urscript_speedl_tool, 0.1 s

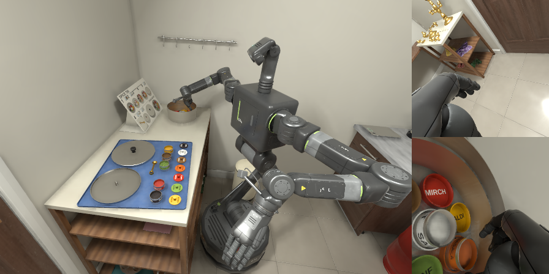R -103 681 1464, 38 91 17, -40 0 91, 40, tips 15 9 124, 15 84 126, 6 44 74, -10 40 66, -22 40 60. L 127 579 310, 0 100 0, 72 0 70, 96, tips 15 12 123, 21 -106 124, 4 -106 125, -13 -107 122, -28 -104 102. Base. Camera 747, 3 55 84, 100 -5 0

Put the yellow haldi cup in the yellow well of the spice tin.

speedl(in_tool([-0.068, -0.018, -0.204, -0.05, -0.03, -0.07]), a=5) # right
rq_move(145) # right
set_thumb([0.000, 0.000, 0.000]) # right
set_index([0.000, 0.000, 0.000]) # right
set_middle([0.000, 0.000, 0.000]) # right
set_ring([0.000, 0.000, 0.000]) # right
set_little([0.000, 0.000, 0.000]) # right
speedl(in_tool([0.000, 0.000, 0.000, 0.00, 0.00, 0.00]), a=5) # left
rq_move(0) # left
set_thumb([0.000, 0.000, 0.000]) # left
set_index([0.000, 0.000, 0.000]) # left
set_middle([0.000, 0.000, 0.000]) # left
set_ring([0.000, 0.000, 0.000]) # left
set_little([0.000, 0.000, 0.000]) # left
set_base([0.000, 0.000, 0.00])
